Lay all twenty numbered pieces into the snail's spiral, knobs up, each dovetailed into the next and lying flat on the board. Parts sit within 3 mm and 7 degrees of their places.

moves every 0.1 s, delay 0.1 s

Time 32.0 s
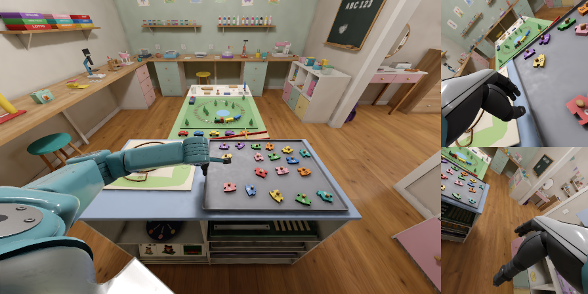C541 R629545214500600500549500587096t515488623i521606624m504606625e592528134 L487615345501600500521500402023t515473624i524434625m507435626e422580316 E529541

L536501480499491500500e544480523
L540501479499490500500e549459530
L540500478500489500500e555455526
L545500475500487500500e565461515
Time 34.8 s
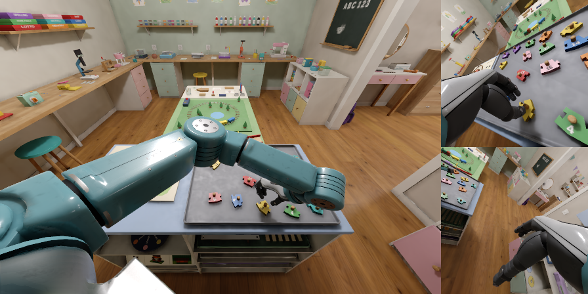C541 R629545214500600500549500587096t515488623i521606624m504606625e592528134 L540616316500600500564500423023t515473624i524434625m507435626e489554316 E529541

hold
L499512499t500495500i500504500m500506499e502502498
L499523499e503507497
L499522499i500504500m500506500
L500515500t500496500i500505500m500505500
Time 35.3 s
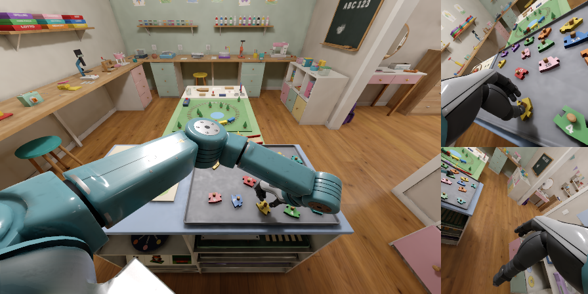C541 R629545214500600500549500587096t515488623i521606624m504606625e592528134 L540622315500600500564500423015t515469624i524437625m507440625e490556315 E529541

L500507500m500505500
Lt500497500i500505500m500505500
L500500500t500496500i500505500m500505500
Lt499501500i500505500m499500500
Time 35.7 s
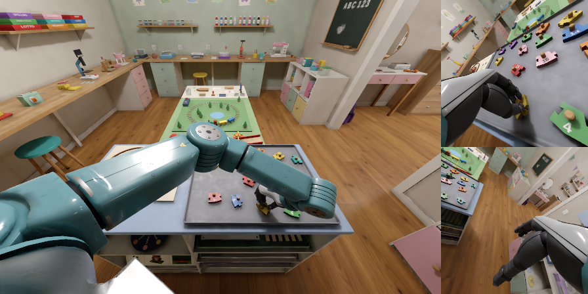C541 R629545214500600500549500587096t515488623i521606624m504606625e592528134 L540624315500600500564500423007t516466624i524442625m507445625e490557314 E529541

Lt499500500i500501500m499501500
Lt500495499i499501499m499502499
Lt501494498m500503499
L500495500t501495499i500501499
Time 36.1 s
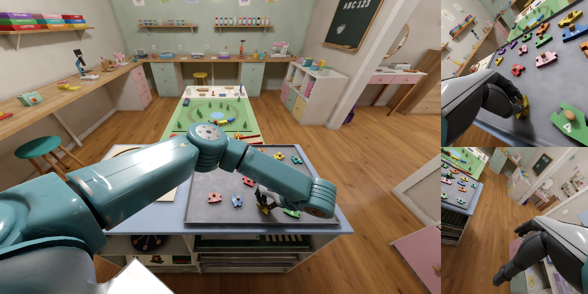C541 R629545214500600500549500587096t515488623i521606624m504606625e592528134 L540624315500600500564500423005t515465624i524444625m506446625e490557314 E529541

L500486500i500503499e500489502
L493478503500501500500e494477508
L480475507500504499500t500496499m500502499e481473517
L464479514500507499500t500495499m500503499e463477525
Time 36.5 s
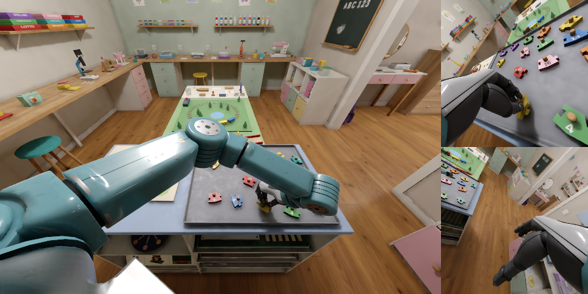C541 R629545214500600500549500587096t515488623i521606624m504606625e592528134 L539620316500600500564500423004t516464624i524444625m506447625e489553316 E529541

L450488519500511499500i499503499e449478528
L441496522500513499500t501494498i499504499e440475526
L438499523500513499500t501493498e434478521
L438500523500513499500e429485514
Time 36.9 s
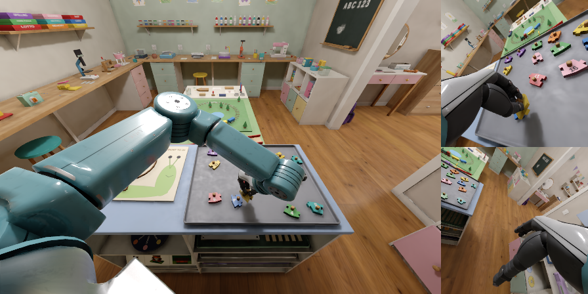C541 R629545214500600500549500587096t515488623i521606624m504606625e592528134 L517614324503600501550499413003t516464624i524443625m506448625e462540329 E529541

L438500523500513499500i499505498m500502499e421493507
L438500523500513499500
L438500523500513499500
L438500523500513499500
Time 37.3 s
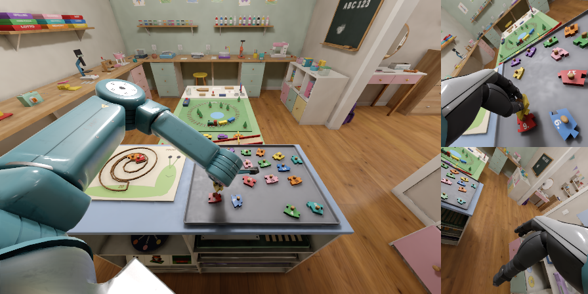C541 R629545214500600500549500587096t515488623i521606624m504606625e592528134 L491614334505600500532498405002t516463624i524443625m506449625e428538328 E529541

L438500523499513498500
L437500523499513498500
L437500524500513499500
L437501524500513499500
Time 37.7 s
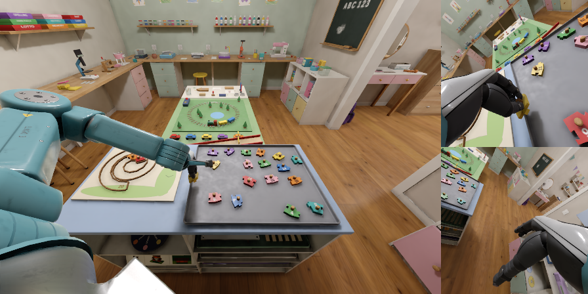C541 R629545214500600500549500587096t515488623i521606624m504606625e592528134 L469614342508600498516497401002t516463624i524443625m506449625e400540315 E529541

L437500524500513499500
L437500523500513498500
L437500523500514498500
L437500524500514499500
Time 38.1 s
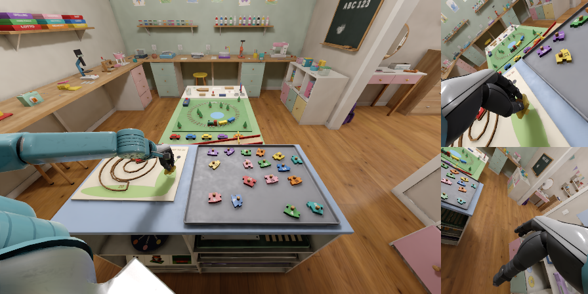C541 R629545214500600500549500587096t515488623i521606624m504606625e592528134 L443614352509599496497496400002t516463624i524443625m506449625e379546290 E529541

L437500524500514499500
L438500524499513499500e496500489
L438500524499513499500e500502499
L440500523500514499500e503502508
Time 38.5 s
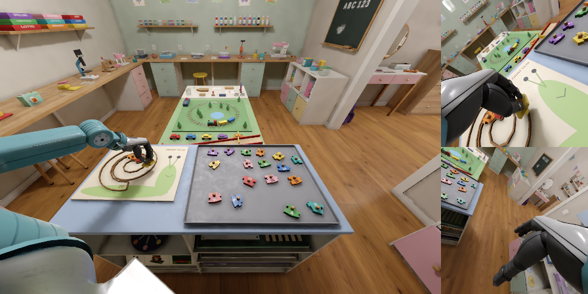C541 R629545214500600500549500587096t515488623i521606624m504606625e592528134 L414614363511599492476495403002t516463624i524443625m506449625e374547279 E529541

L442500522500514499500e507501518
L448502520499512499500e511499527
L456504517499510499500
L467507513499507500500
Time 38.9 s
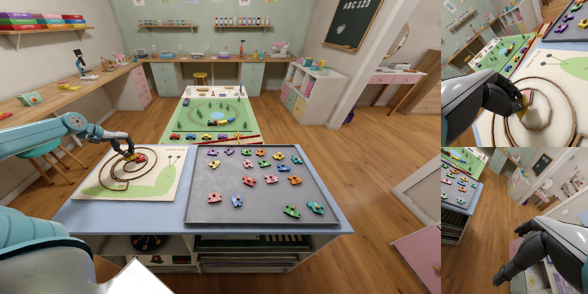C541 R629544214500600500549500587096t515488623i521606624m504606625e592528134 L391614371512599489459495409002t516463624i524443625m506449625e378547289 E529541

L480510508499504500500
L491510504500502500500
L497506502500501500500
Lm500501500
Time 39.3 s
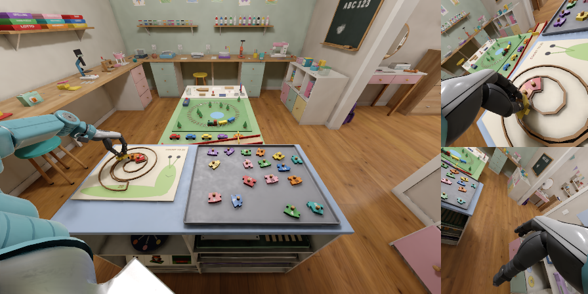C541 R629544214500600500549500587096t515488623i521606624m504606625e592528134 L384618374512598487453494412002t516463624i524443625m506449625e382545296 E529541

hold
hold
L498502499500504500500
L497504500500507500500
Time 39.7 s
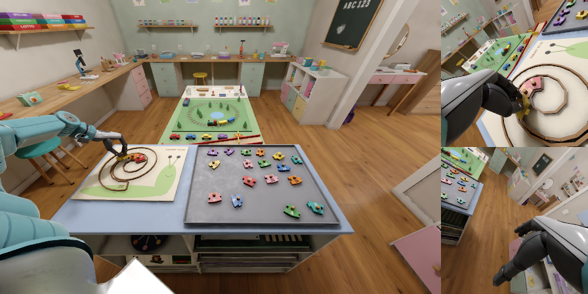C541 R629544214500600500549500587096t515488623i521606624m504606625e592528134 L384618374512598487453494412002t516463624i524443625m506448625e382545296 E529541

L498505501
L500504501501502500500
L501503501501501500500
L502502501500501500500
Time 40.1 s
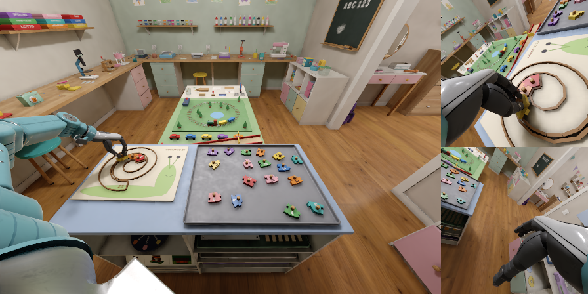C541 R629544214500600500549500587096t515488623i521606624m504606625e592528134 L383619374511599487448494415002t516463624i524443625m506448625e385545300 E529541

L502501501500502500500
L501500499
L501500498500501500500
L501500498
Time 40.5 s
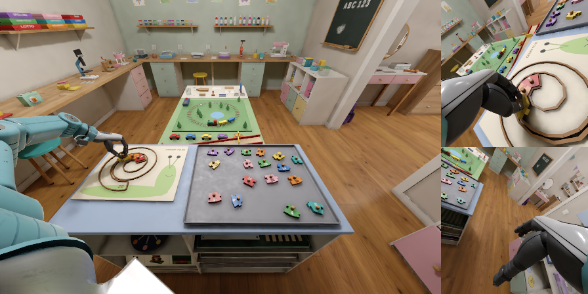C541 R629544214500600500549500587096t515488623i521606624m504606625e592528134 L383620374511599487446495416002t516463624i524443625m506449625e385545300 E529541

L501501498
L500502499
L500503498504500500500
L500503497507500501500
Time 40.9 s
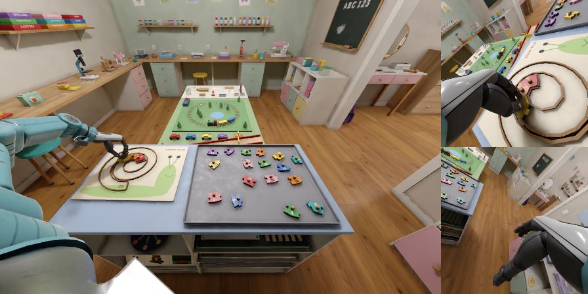C541 R629544214500600500549500587096t515488623i521606624m504606625e592528134 L384621374511599487445495416002t516463624i524443625m506449625e384545299 E529541

L500502498507500502500
L499501500504500503500e494499493
L500501500502500503500
L501502500502500504500t501495499i499505499m499500500
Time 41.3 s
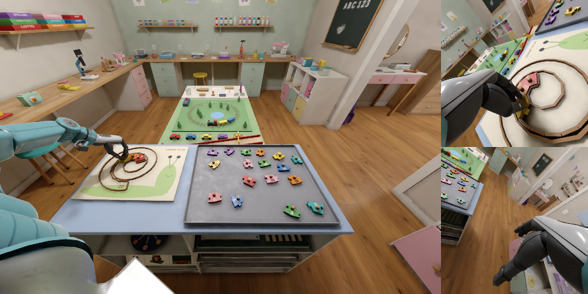C541 R629545214500600500549500587096t515488623i521606624m504606625e592528134 L384622373508600495445500416002t516463624i524443625m506449625e381546295 E529541

L501503499503500505500t501496499e494498493
L502503499504500505500
L502504499503500504500m501500500
L502504499
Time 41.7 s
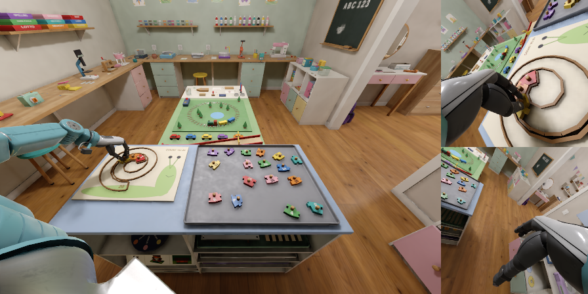C541 R630545214500600500549500587096t515488623i521606624m504606625e592528134 L384623373501600499445500416003t516464624i524443626m506448625e379546291 E529541

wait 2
Lt500496499i499503499
L500500500t500499500i500501500
Lt500501500i500499500
L500499500t500501500i500499500m500498500
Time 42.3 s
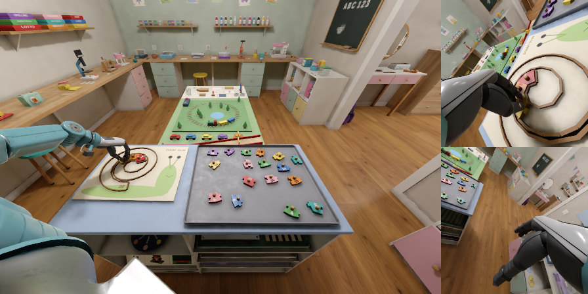C541 R630545214500600500549500587096t515488623i521606624m504606625e592528134 L384624373500600500445500416004t516464625i524443626m507448625e379546291 E529541

L500498500t500502500i500498500m500497500
L500496500t500503500i500497500m500496500
L501491500t500505500i500494500m500492500
L504485499t500507500i499492500m500488500
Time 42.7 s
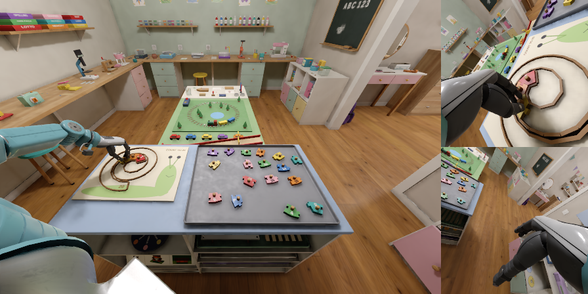C541 R630545214500600500549500587096t515488623i521606624m504606625e592528134 L384623373500600500445500416009t516467625i525440626m507445625e379546291 E529541

L516483494500502500500t500504499i499494499
L530483489500503500500t499502499
L546489484500505500500t499500500
L557495481500506500500
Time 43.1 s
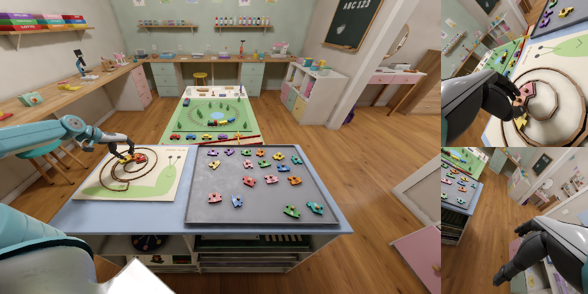C541 R630545214500600500549500587096t515488623i521606624m504606625e592528134 L396616369499600500442500419023t515472624i524434625m507434625e376544284 E529541

L563499479500506500500i500501500
L564500478500507500500
L565500478500507499500e501500504
L565500478499507499500e504502510
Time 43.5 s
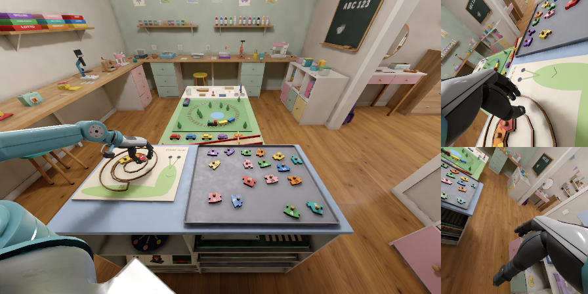C541 R630545214500600500549500587096t515488623i521606624m504606625e592528134 L422616360499600500434500424023t515472624i524435625m507434625e375543283 E529541

L565500479500507499500e507502515
L564500478500506499500
L565500478500506499500
L564500478499507500500
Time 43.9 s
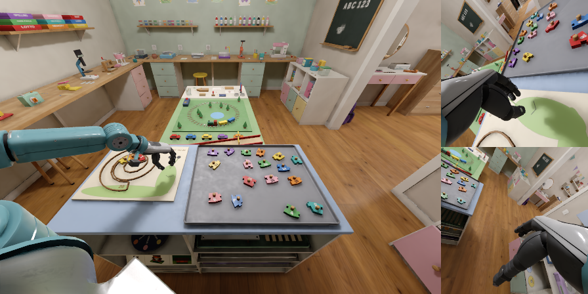C541 R630545214500600500549500587096t515488623i521606624m504606625e592528134 L446615352500600501429500430023t515472624i524435625m507434625e378543288 E529541

L564500478499507500500
L564500478500506499500
L565500478500506499500
L564500478500507500500e539505540
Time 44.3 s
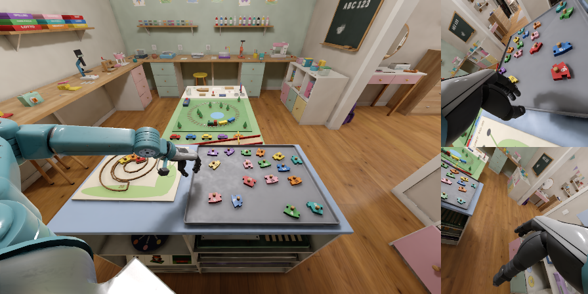C541 R630545214500600500549500587096t515488623i521606624m504606625e592528134 L473616343500600500422500437023t515472624i524435625m507434625e387545302 E529541

L564500478500507500500e546504540
L564499478500507499500
L564500478500507499500
L564500478500506500500
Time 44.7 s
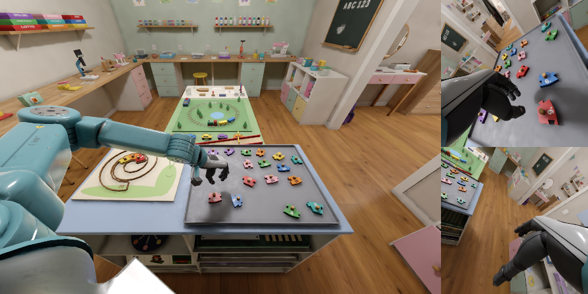C541 R630545214500600500549500587096t515488623i521606624m504606625e592528134 L499615334500600500416500445023t515472624i524435625m507434625e405548319 E529541

L564500478500506500500e563507523
L564500478500507499500e563504517
L564500478500507499500
L564500478500507499500
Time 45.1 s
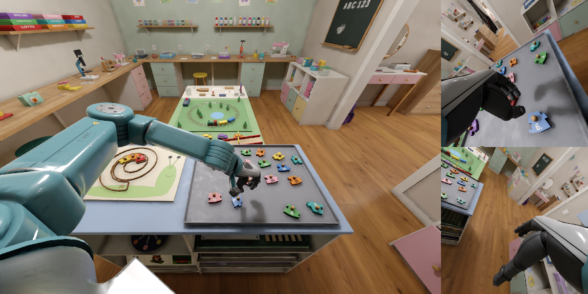C541 R630545214500600500549500587096t515488623i521606624m504606625e592528134 L526616325500600500411500454023t515472624i524435625m507434625e431551329 E529541

L563500478500506500500
L560499479500506500500e560502494
L553500482500506499500e551500491
L543501486501505499500
